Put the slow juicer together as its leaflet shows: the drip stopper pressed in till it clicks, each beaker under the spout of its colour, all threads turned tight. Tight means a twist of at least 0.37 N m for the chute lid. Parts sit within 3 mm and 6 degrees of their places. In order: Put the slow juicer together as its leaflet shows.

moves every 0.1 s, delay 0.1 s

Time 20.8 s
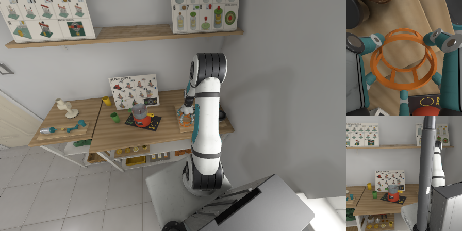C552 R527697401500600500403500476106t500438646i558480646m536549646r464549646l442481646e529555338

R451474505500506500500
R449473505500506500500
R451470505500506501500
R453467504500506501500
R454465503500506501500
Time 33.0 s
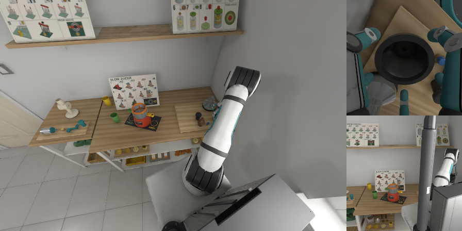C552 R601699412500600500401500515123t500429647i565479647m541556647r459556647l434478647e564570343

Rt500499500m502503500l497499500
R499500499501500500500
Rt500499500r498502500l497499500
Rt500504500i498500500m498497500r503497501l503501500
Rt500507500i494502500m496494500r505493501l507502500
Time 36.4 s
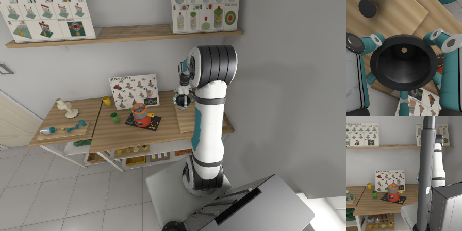C552 R516658410501600500401501515104t500438647i559480647m536548647r466547646l443481647e527544323

R441495499
R442495499
R442496499
R442495499
R442495499
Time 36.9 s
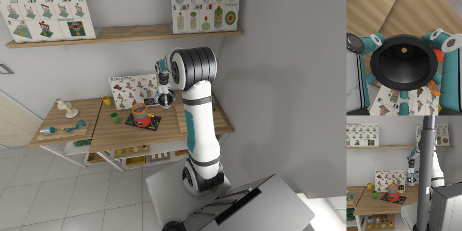C552 R483656410501600500401501515104t500438647i559480647m536548647r466547646l443481647e515546324

R442495499
R442495499
R442494499500500501500
R443494499
R447496500
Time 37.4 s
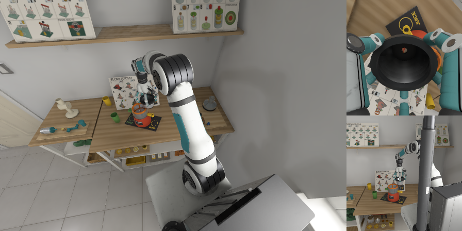C552 R450654409501600500401501515104t500438647i559480647m536548647r466547646l443481647e502553328

R454500500r514481496l524507496
R470511500
R486522499
R497524499
R501520500
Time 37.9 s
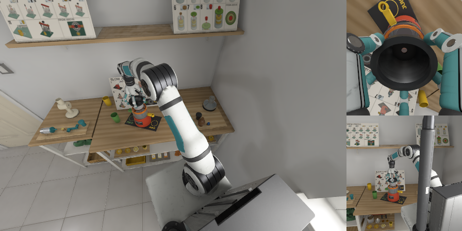C552 R432660409501600500401501515104t500438647i559480647m536547647r465547646l443480647e491562332

R502511500
hold
hold
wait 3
R503499499
hold
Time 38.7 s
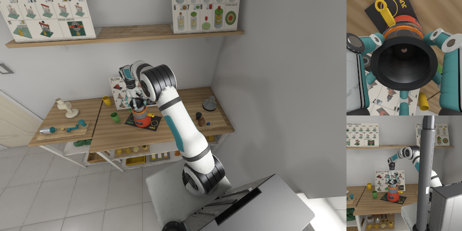C552 R432664409500600500401500515104t500438647i559480647m536547647r465547646l443480647e490564333

R503498500
hold
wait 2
R501499499i475506497m487481497r513481497
R500500499
R500502499
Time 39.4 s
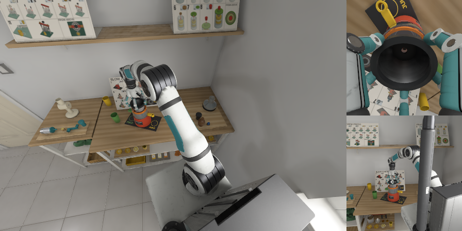C552 R433665409500600500401500515104t500438647i559480647m536547647r465547646l443480647e490564333

R501503499
R502503499
R502504500
R502504500
R501504500l524506496
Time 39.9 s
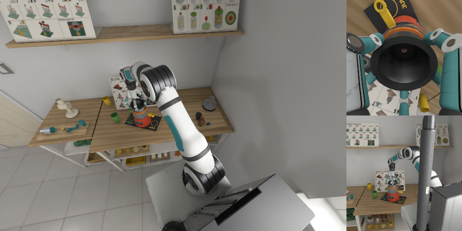C552 R433667409500600500401500515104t500438647i559480647m536547647r465547647l443480647e490565334

R501504499
R501504499
R502503499
R502503499
R501504500
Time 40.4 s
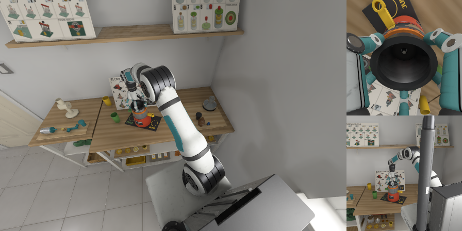C552 R433670409500600500401500515104t500437647i559480647m536547647r465547647l443480647e489566334

R501504500
R501504500
R502504499
R502504499
R501503499
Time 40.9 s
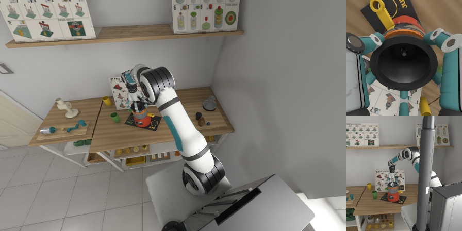C552 R433673409500600500401500515104t500437647i559480647m536547647r465547647l443480647e489567335

R501503500
R501504500
R502504499
R502503499
R501502499
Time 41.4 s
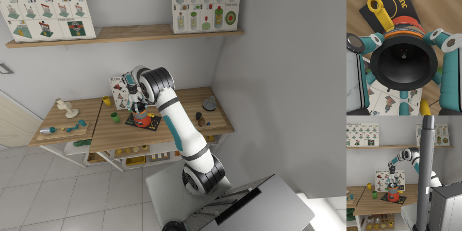C552 R433675409500600500401500515104t500438647i559480647m536547647r465547647l443480647e488568336

hold
R502502500
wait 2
Rt500508499i487503499m494490499r507491499l512503499
Rt500501500i500500501m500500501r500500501l500500501
Rt500499500i501500500m500501500r500501500l499500500
R502501499r499500500
Rt500499500m500500499r499500500
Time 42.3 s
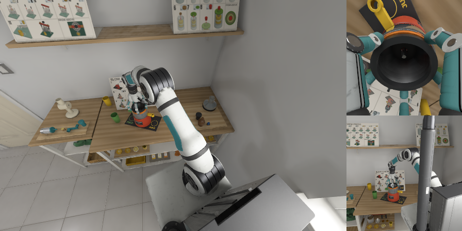C552 R433676409500600500401500515107t500436647i561479647m537549647r465548647l442479647e488568336

R501499499t500499500i500499500r499500500l499500500
R501498499t500495500i504498500m503504500r497504500l495498500
R502496499t500493500i508498500m506508500r494510499l490498500
R503488500t500495500i506499500m504507500r495508500l492499500
R506481500501500501500t500506500i498502500m497498500r502498500l502502500
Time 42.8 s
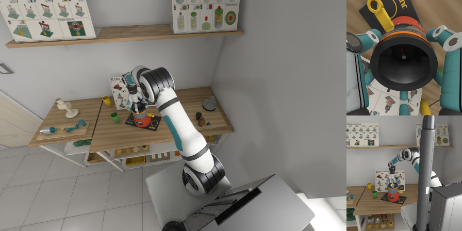C552 R433675409500600500401500515121t500430647i566478647m541554647r460554647l435478647e488568336

R519482498505500503500t500511500i492503500m493492500r506492500l509504500
R535488496509500506500t500513500i489504500m493490500r507491500l511504500
R547493495512500507500t500509500i489504500m493491500r507492500l510503500
R554497494514500507500t500504500i489504500m494491500r506492500l510503500
R558499493516500507500t500502500i489504500m493491500r507491500l511503500
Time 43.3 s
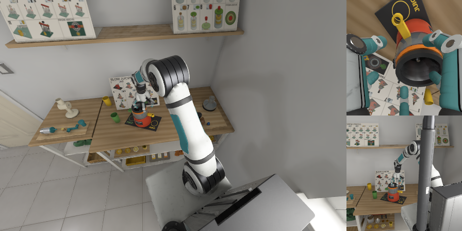C552 R449669408491598515402489514096t500444647i555482647m533545647r467546647l445482647e499554328

R561499493517500506500t500504500i489503500m493490500r507490500l511504500
R562501493518501505500t500508500i489503500m493490500r507490500l511504500
R559502494517501503500t500510500i489504500m493490500r507490500l511504500
R542501495512501501500t500511500i489504500m494492500r507491500l511504500
R523501497507501500500t500511500i495502500m497496500r503496500l505502500
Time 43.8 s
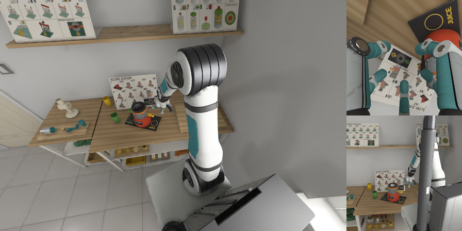C552 R480669406482588545403476509066t500453647i539487647m522531647r477531647l462488647e516541314

R515501499504501499500t500511500i495502500m498497500r502497500l505502500
R515501499504501499500t500502499i495501499m497497499r503496499l505501499
R516500499504500500500t500506497i487504496m493490496r507490496l513504496
R515500498504500500500t500503500i499500500m500499500r500499500l501500500
R515499498504500500500t500504500i496501499m498497499r502497499l504501499
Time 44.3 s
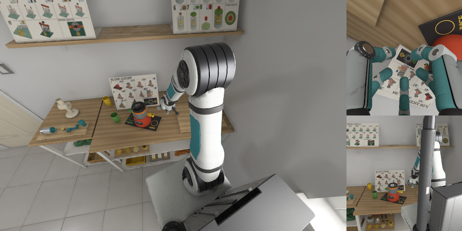C552 R488670406483583552403475507044t500465645i527491645m516522645r484523645l473491645e520539311

R515500498504501499500t500509498i490503496m494492496r506492496l510503496
R518501498505501499500t500500501i503499501m502504501r498503501l496499501
R535505496508502497500
R552509494511503496500
R559514493507503494500
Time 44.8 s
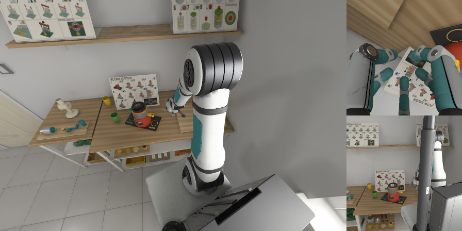C552 R501671405486577562403477506046t500468647i529490646m518525646r482525646l471491646e523538310

R558519493499503492500
R558519494489503491500
R558515495482503491500
R555511496478502493500
R550508497477501495500
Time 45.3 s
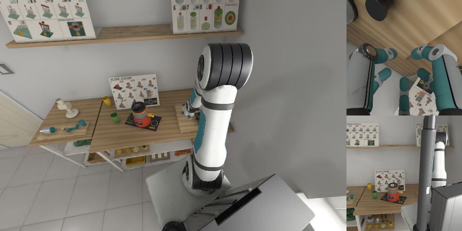C552 R532681402500586550401493513050t500467647i531490646m519527646r481526646l469490646e530540315

R551506498476501499500
R553507497473501501500
R548506497474501501500
R536503498481500502500
R522501498488500502500
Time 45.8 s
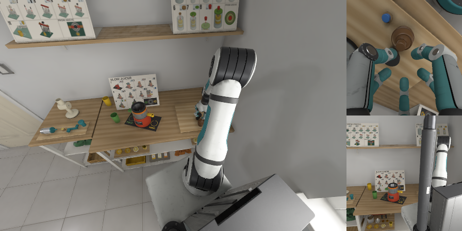C552 R558685399501600508401500515050t500467647i531490647m519527646r481526646l469490647e540547326

R509500498
R502499499
hold
hold
hold
hold
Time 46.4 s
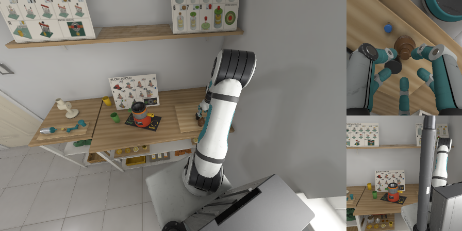C552 R562685399500600500401500515050t500467647i531490647m519527646r481526646l469490647e544550330

R499500499
hold
R499499499
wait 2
R500507499499500500500t500502499i499501500m500499500r501499500l501500500
R500516499t500506499i496502500m498497500r503496500l505501500
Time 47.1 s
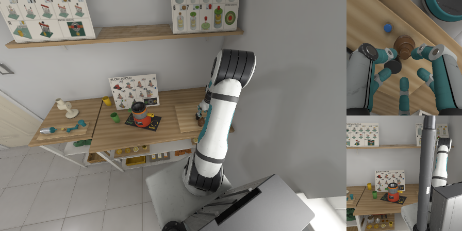C552 R562685399500600500401500515050t500467647i531490647m519527646r481526646l469490647e544550330

R499521499t500505500
R499523498t500504500i495501500m498497500r503496500l505501500
R500521498t500502500m498497500l503501500
R500517499t500502499i496501499m498497499r502497499l504502499
R500509499t500509496i488504494m493490495r508490494l512504494
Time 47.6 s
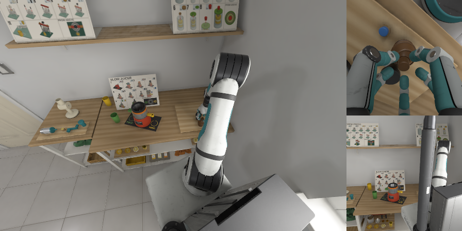C552 R561697399500600499401500515039t500473646i526491647m517523646r484522646l474491647e545555336

Rt500501500i500501500m499499500r500500501l501500500
R500499498t500502499i495502498m498496498r503496498l505501498
Rt500496503i505499503m503504503r497504503l495499503
Rt500501502i500500502m500500502r500499502l500500502
Rt500505501i497501502m498497502r502497502l503501502
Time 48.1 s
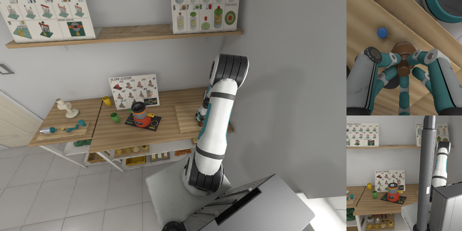C552 R561699399500600499401500515029t500476645i520494645m513518644r488517645l480493645e546556338

Rt500509501i492502501m495493501r505493501l508503501
Rt500510500i490503500m494491500r506491500l510503500
Rt500505500i494502500r504495500l506502500
Rt500503498i497501498m498498498r503496497l504501498
Rt500511494i486504491m492489492r509487490l515505491
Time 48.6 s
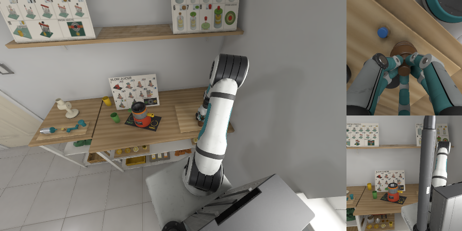C552 R561699399500600500401500515018t500483648i516495648m510514648r490514649l484495649e545556338

Rt500519489i476508483m486481484r516478482l525508483
Rt500523485i470509478m482476479r519473477l530510477
R500499499
Rl529509478
hold
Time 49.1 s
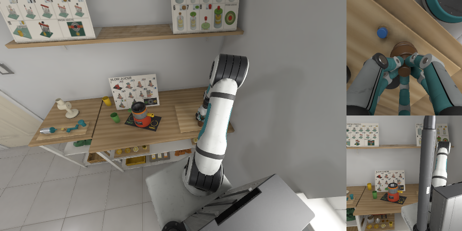C552 R561699399500600499401500515015t500485647i515496647m510513646r491513647l485495647e546557338

hold
R500489499t500519489i474508482m484479483r516476481l526508482
R497479499t500515491i479506486m487483487r513480485l521507486
R485471500
R471469502t500516490i477507485m486482486r514478484l523507485
R457471504t500519488i475508482m484480483r516476481l525508482
